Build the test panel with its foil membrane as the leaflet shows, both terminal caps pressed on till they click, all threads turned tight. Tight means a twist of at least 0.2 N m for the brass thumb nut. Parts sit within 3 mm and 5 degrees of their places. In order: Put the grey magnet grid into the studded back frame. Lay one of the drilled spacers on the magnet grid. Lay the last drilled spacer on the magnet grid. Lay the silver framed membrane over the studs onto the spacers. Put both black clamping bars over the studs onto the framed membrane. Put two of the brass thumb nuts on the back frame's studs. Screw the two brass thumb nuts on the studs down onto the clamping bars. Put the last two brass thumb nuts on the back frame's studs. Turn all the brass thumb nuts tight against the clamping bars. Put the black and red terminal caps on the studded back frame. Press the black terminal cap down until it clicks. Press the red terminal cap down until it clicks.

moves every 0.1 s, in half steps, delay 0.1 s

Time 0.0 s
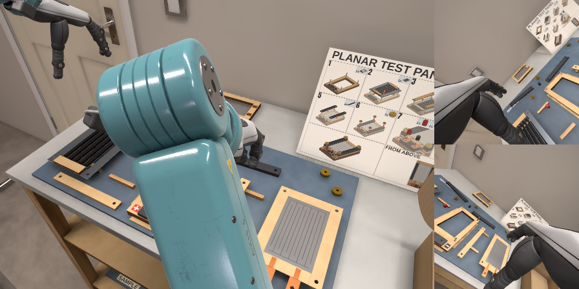C541 R502577316500600500554500584096t515488623i521606624m504606625e505585254 L429572393500600500446500416096t515512623i521394624m504394625e358568376

hold
B502497501
B509489504
B517477507
B525467511
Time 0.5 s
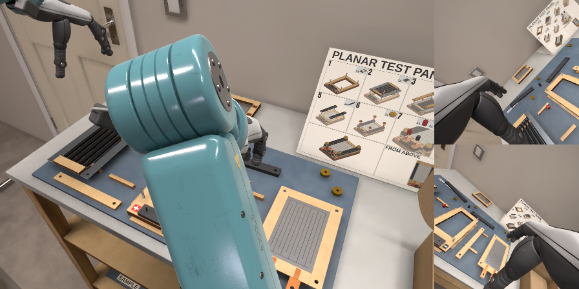C541 R507577318500600500553500585096t515488623i521606624m504606625e511585256 L433572394500600500447500415096t515512623i521394624m504394625e363568376

B532459514
B536454515
B537452516
B536453516
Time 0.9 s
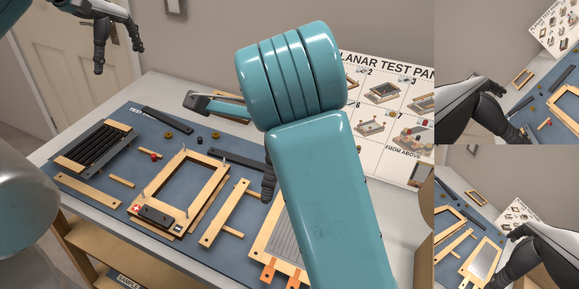C541 R526577326500600500550500587096t515488623i521606624m504606625e529585263 L450572399500600500450500413096t515512623i521394624m504394625e377568378

B533457514
B529463512
B522472509
B514482506
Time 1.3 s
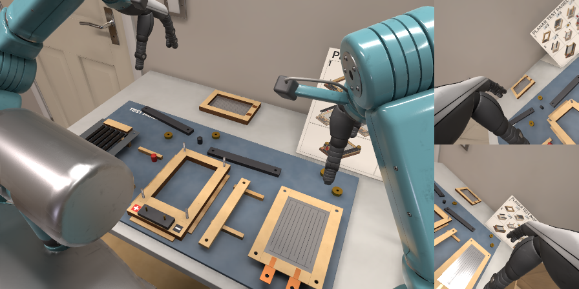C541 R548577335500600500546500589096t515488623i521606624m504606625e557585273 L469572404500600500454500411096t515512623i521394624m504394625e399568381

hold
hold
hold
hold
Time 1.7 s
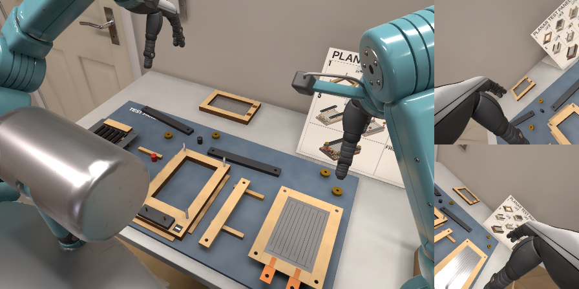C541 R549577335500600500546500589096t515488623i521606624m504606625e559585274 L469572405500600500454500411096t515512623i521394624m504394625e400568381

hold
hold
hold
R500496500 L500496500
R499488497e497488497 L499488497e507498503
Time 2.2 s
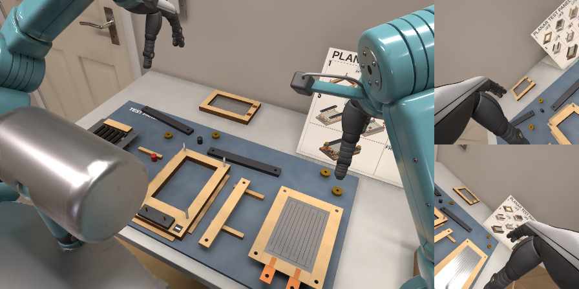C541 R549577336500600500546500589096t515488623i521606624m504606625e558585274 L469572405500600500454500411096t515512623i521394624m504394625e401568381

R498476495e496476494 L498474495e511492505
R496464494e494466493 L496462494e513482499
R497454497503500499500e493458497 L497454497503500499500e513472490
R498446499e489454504 L500446500e518468484
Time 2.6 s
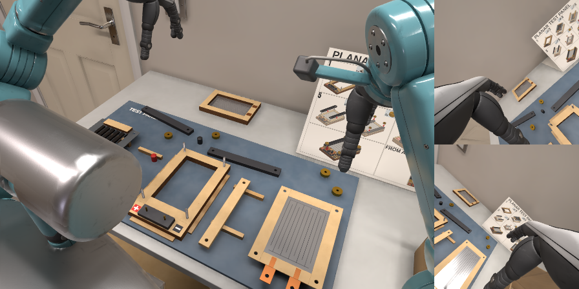C541 R549570334500600500546500589096t515488623i521606624m504606625e557578273 L469564404500600501454501411096t515512623i521394624m504394625e403564380

R500446500e489454504 L501446498e517464481
R501454498e491456500 L499454497e512464483
R500458500e492460499 L500460500e509466484
R499462502e494462499 L501462503e509466484
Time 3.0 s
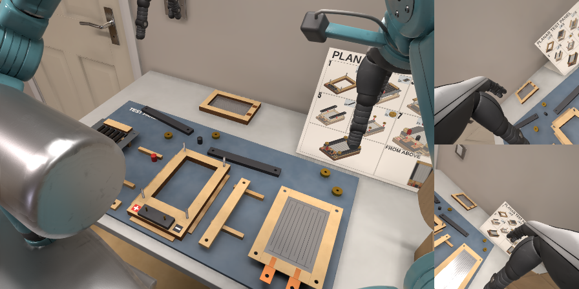C541 R549559334500600501546499589096t515488623i521606624m504606625e555569274 L469554403501600501454501411096t515512623i521394624m504394625e406557376

R500462500e495462498 L500462500e507466485
R501460498e494460499 L500460500e507464485
R500458500e493458501 L500456500e508462482
R499460502e492458499 L502460501e507462484
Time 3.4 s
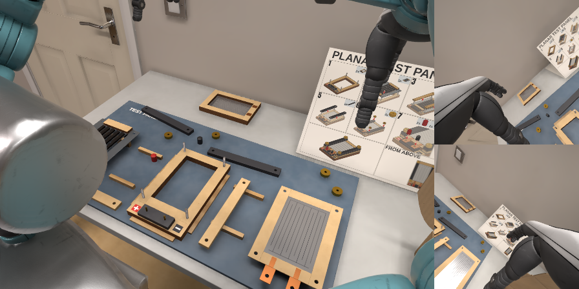C541 R549551334500600501546499589096t515488623i521606624m504606625e554561274 L469545403500600501454501411096t515512623i521394624m504394625e408549373

R502460501e492460499 L502460501e506462483
R502460501e494460499 L501460503e508462482
R501460503e494460499 L499460502500500500500e508462482
R501460503e491458500 L499460502e509462480
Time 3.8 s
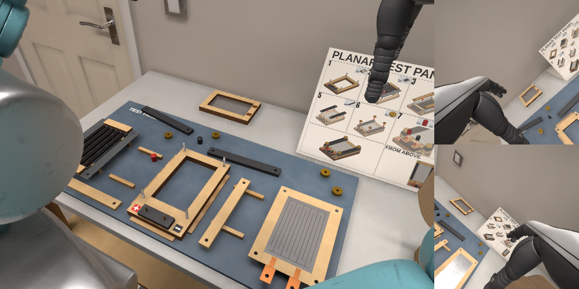C541 R549542334500600501546499589096t515488623i521606624m504606625e552552273 L469537404500600501454501411096t515512623i521394624m504394625e410541369

R499462502e493462501 L502462501e509462480
R499464502e495464502 L502464501e510464483
R502464501e493462501 L501464503e511462481
R503464503498500499500e493464501 L501466503e512464479
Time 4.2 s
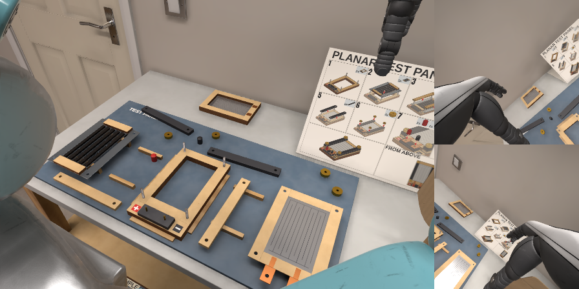C541 R549535335500600501546499589096t515488623i521606624m504606625e551547273 L469530404500600501454501411096t515512623i521394624m504394625e411535366

R503472503e496468500 L503472503500500500500e510470487
R500482504e502476496 L503484503e506482501
R501494503499500502500e501490498 L502494505499500502500e503494503
Re501496498
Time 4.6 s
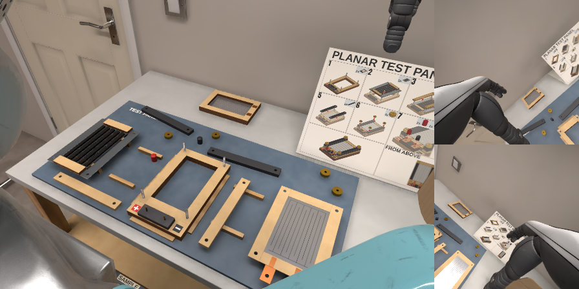C541 R549530335500600500546500589096t515488623i521606624m504606625e550540273 L470525405500600500454500411096t515512623i521394624m504394625e413529363

hold
hold
hold
R497500501 L498500499501500498500m500501500
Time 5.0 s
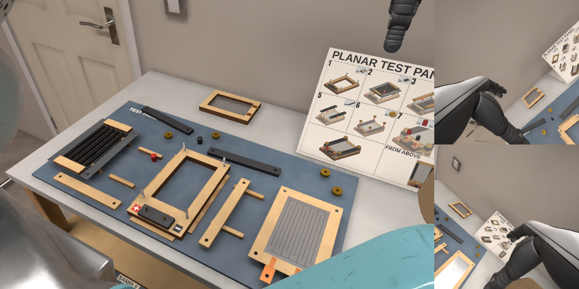C541 R549530336500600500546501589096t515488623i521606624m504606625e550539273 L470525405500600500454500411096t515512623i521394624m504394625e413529363

R488510508502500501500t500506501i500494501m500494500 L490512502499500497500t500494501i500506501m500506500
R474524515503500503500t500511501i500489501m500488500e505504489 L476528505498500495500t500489501i500511501m500512500e457534557
R452540525504502506500t500511501i500488501m500488500e507508485 L458552510495498491500t500489501i500512501m500512500e426550578
R434554534505502509500t500512500i500488500m500488500e508514497 L442570511493498490500t500487500i500512500m500512500e402560583
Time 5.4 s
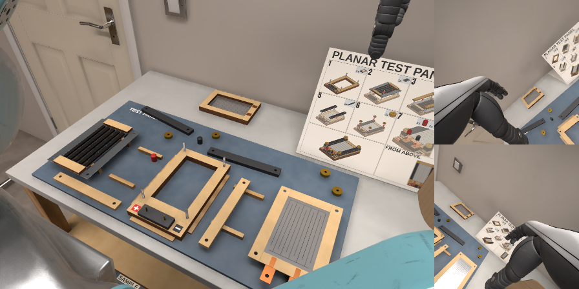C541 R544535338498600501546500589082t515498624i521595626m504596625e551541271 L465531406503600499455501411082t515502624i521405626m504405625e405536374

R421566544504502511500t500509500i500493500m500493500e510522511 L433584514492498488500i500507500m500507500e380560572
R415574548505502513500t500509500i500496500m500497500e509524519 L428594514490498487500t500491500i500504500m500503500e364558555
R411576548507502514500t500501500i500500499m500499500e506524525 L424602514489498486500t500499500i500500499m500501500e360562538
R411576548507500514500t500501500i500500499m500499500e502520529 L422602513489498484500t500497500i500501500m500501500e370572525
